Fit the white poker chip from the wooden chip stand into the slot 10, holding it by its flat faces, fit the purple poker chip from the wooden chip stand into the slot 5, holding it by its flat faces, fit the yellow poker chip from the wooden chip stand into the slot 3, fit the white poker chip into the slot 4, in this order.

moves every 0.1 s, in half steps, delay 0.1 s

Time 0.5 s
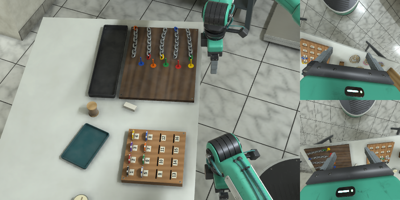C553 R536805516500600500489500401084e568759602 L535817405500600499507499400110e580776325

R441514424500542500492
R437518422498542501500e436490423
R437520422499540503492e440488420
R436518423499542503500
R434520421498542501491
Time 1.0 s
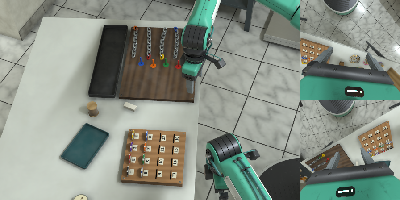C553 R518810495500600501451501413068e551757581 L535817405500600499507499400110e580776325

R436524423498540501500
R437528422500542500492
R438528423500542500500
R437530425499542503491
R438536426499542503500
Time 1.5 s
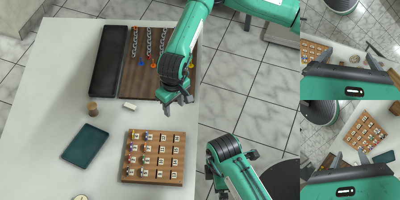C553 R500818474501600501422501438042e540760557 L535817404500600499507499400110e580776325

R439540428498542501492
R441544431498540501500
R442548433499540503492
R446558435499542503500
R450566440499542503500
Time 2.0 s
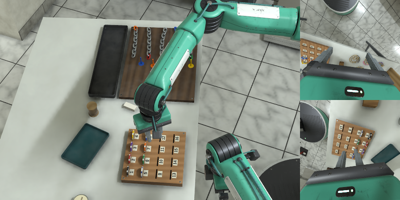C553 R484831455501600500404501473026e534768532 L535817404500600499507499400110e580776325

R456574450498542501500 L501498502
R467580462500542500500
R479578476501536502500
R490568490499526503500
R497550499498518501500
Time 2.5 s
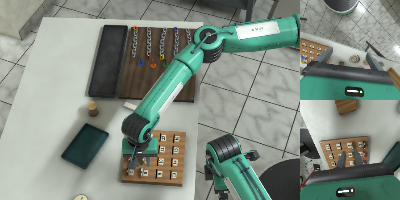C553 R475852445501600501400501506026e535781515 L535818404500600499507499400110e580776325

R499532503498508501500
R503516501
R503508501
hold
hold
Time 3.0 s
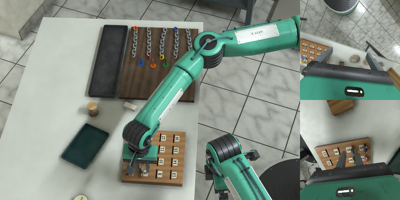C553 R475857445500600500400500510026e535784514 L535818404500600499507499400110e580776325

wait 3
R503496505
hold
R503496505
R504496502
hold
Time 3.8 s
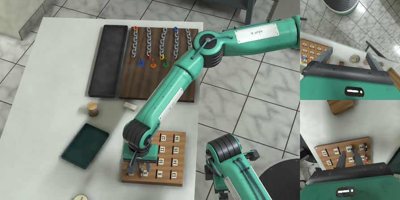C553 R475857445500600500400500510026e535784515 L535817404500600499507499400110e580776325

R501498502500500500494
R497506507501500502500
R495516511502500503500
R496520508
R501522504
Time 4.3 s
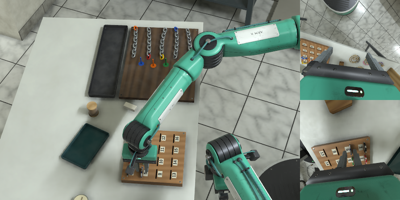C553 R474860446499600501400499510020e535785514 L535817404500600499507499400110e580776325

R504518502
R503510501
R501502502
hold
R502498503498500501480
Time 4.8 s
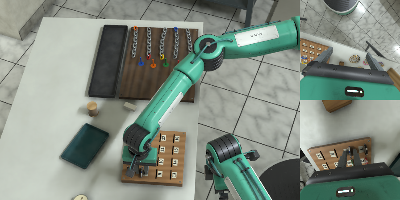C553 R474863446499600501401499510020e535787514 L535817404500600499507499400110e580776325

hold
R504498502500500500500
hold
R503496501
R503482501
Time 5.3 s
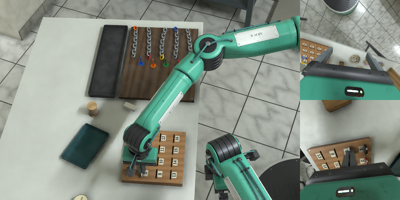C553 R474863446499600501401499510002e535787514 L535818404500600499507499400110e580776325

R504466502
R513458513
R529458524e494464541
R544468540e492464563
R554482548e496476573
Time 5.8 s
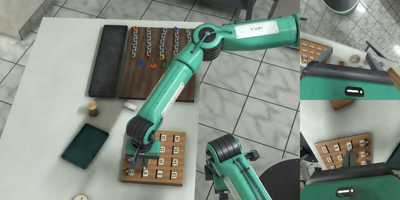C553 R479854451498600501401498510002e534779524 L535818404500600500507500400110e580776325

R549500544e499494563
R537510533
R523520520
R510518508
R504512502
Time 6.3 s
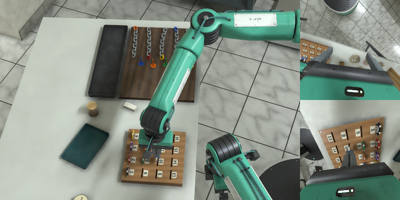C553 R488857458499600501400499510002e534779535 L535818404500600499507499400110e581776325

R501506502
R501502502
hold
R503500501
hold
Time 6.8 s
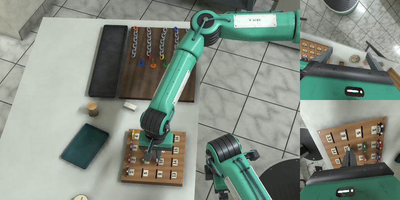C553 R488858458499600501401499510002e534779535 L535817404500600499507499400110e581776325

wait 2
R501500502
R501502502
R501506502
R502510503
R502514503
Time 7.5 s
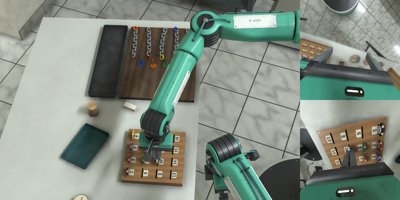C553 R488860457499600501400499510002e534780534 L535817404500600499507499400110e580776325

R501516502
R503510501
R501504502
R501502502
hold
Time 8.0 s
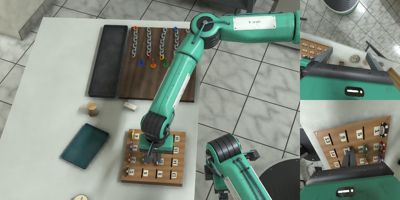C553 R488863457499600501400499510002e534782534 L535817404500600499507499400110e580776325

hold
hold
R501498502501500502518
hold
hold
hold
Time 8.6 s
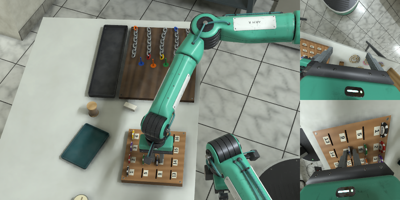C553 R488863457498600501401498510020e534782533 L535818404500600499507499400110e581776325

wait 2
R502482503
R502466503
R495456506
R483454514
R463462528
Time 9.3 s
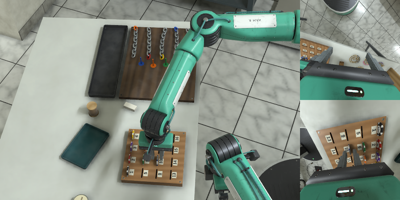C553 R486856458498600501401498510020e534778535 L535817404500600499507499400110e580776325

R445472537
R434486542
R434500542
R440516540
R453528534498500501500
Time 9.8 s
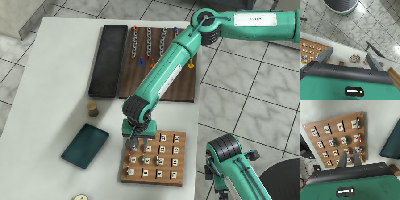C553 R470852468499600501401499510020e534779534 L535818404500600499507499400110e580776325

R470538523
R483538511
R496532505
R501522504
R502514503
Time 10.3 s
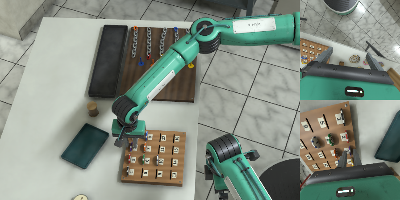C553 R464861472499600501400499510020e534786531 L535818404500600499507499400110e581776325

R501508502
hold
hold
hold
R504498502500500500480
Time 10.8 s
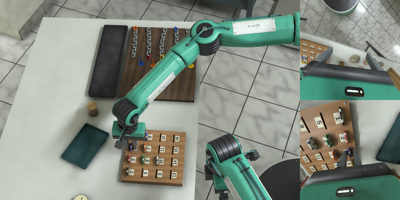C553 R464863472498600501400498510020e534786531 L535817404500600499507499400110e581776325

hold
hold
hold
R501488502
R501472502
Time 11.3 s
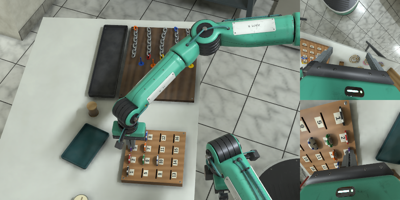C553 R464863472499600501400498510002e534786531 L535818404500600499507499400110e581776325

R507462493
R513462477
R520466455
R529474432
R534486421
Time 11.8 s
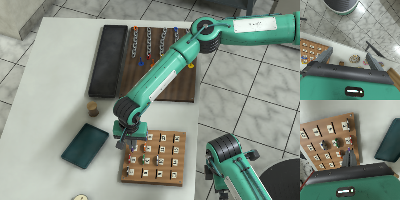C553 R468854463498600501401498510002e534781527 L535817404500600499507499400110e581776325

R535496423
R529504437
R522510451
R516516470 L502498503
R508518487
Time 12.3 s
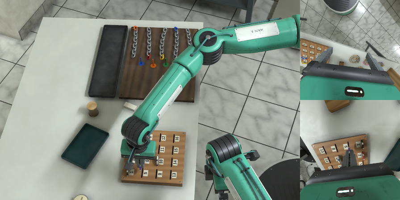C553 R474856446498600501401498510002e535783515 L535818404500600499507499400110e580776325

R503514501
R502508503
R502504503
hold
hold
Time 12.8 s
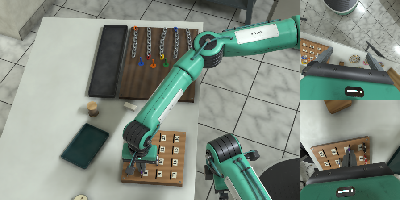C553 R474859446498600501400498510002e535785515 L535818404500600499507499400110e580776325

hold
R501500502
R501502502
R501508502
R502512503
R504514502
R504512502
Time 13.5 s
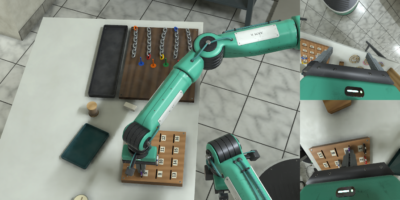C553 R474861446498600501400498510002e535786514 L535818404500600499507499400110e580776325

R503508501
R503504501
hold
R502500503
hold
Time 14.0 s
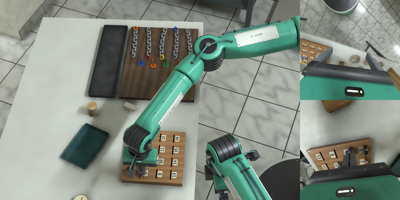C553 R474863446498600501400498510002e535787514 L535818404500600499507499400110e580776325

hold
R504498502500500500518
hold
hold
R501498502
hold
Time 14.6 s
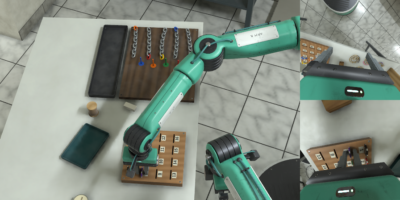C553 R474863446498600501400498510020e535787514 L535818404500600499507499400110e580776325

hold
hold
R502482503
R502466506
R499460523
R493464543
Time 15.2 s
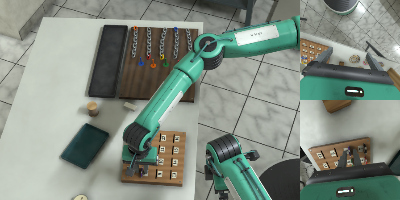C553 R474859447498600501400498510020e535784516 L535818404500600499507499400110e580776325

R485472571
R480482588
R480492598
R481498597e500492560
R481506593
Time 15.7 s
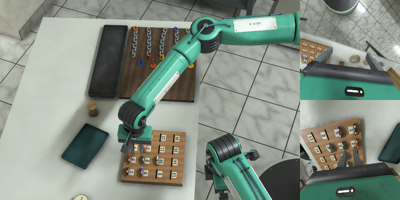C553 R469854468498600501401498510020e534780535 L535818404500600499507499400110e581776325

R483512582
R489522563
R493528543
R497528521
R500524507
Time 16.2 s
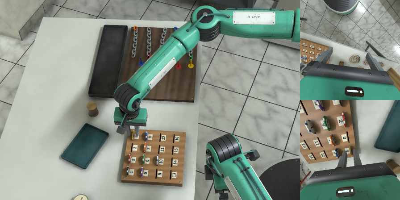C553 R465860485499600501400499510020e535783543 L535818404500600499507499400110e581776324

R503514501
R503506501
hold
hold
hold
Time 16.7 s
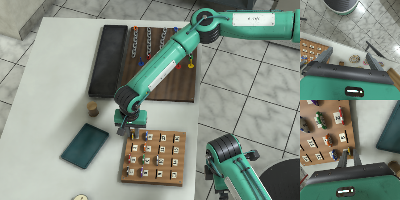C553 R465863485499600501400499510020e535784543 L535818404500600499507499400110e581776325

hold
hold
R503498501
hold
hold
R501498502500500500480
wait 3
R503490501
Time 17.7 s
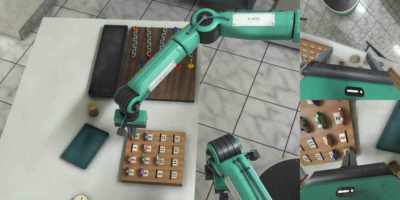C553 R465863485499600501400499510002e535784542 L535818404500600499507499400110e581776325

R503474501
R502462496
R501458487
R500466471
R497478453
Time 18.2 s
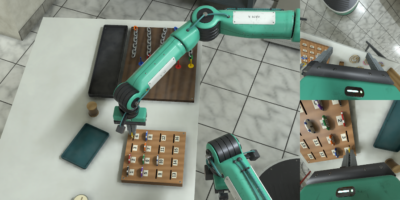C553 R465856483499600501401498510002e535781541 L535817404500600499507499400110e581776325

R497492449
R499506460
R501516477
R503518493
R503516501
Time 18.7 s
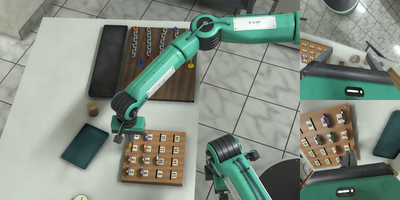C553 R464856472499600501400499510002e534783532 L535818404500600499507499400110e581776325

R501510502
R501504502
hold
hold
R504498502
